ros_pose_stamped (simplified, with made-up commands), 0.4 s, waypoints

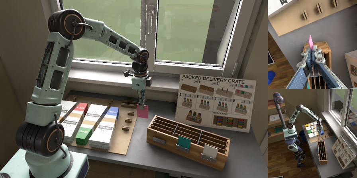R 464 -249 208, -2 -6 -100, 99 -11 -1, 2. Base. Camera -342 -384 846, 82 18 -55, 21 -98 -1
pose: {position: {x: 0.4639, y: -0.2494, z: 0.2075}, orientation: {x: 0.746, y: 0.665, z: -0.028, w: 0.018}}
gripper: {position: 0.0016}
base: {forward: 0.0000, left: 0.0000, turn_left: 0.000}

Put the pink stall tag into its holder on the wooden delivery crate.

pose: {position: {x: 0.3983, y: -0.3248, z: 0.2075}, orientation: {x: 0.783, y: 0.618, z: -0.052, w: 0.036}}
gripper: {position: 0.0003}
base: {forward: -0.0007, left: 0.0000, turn_left: 0.000}
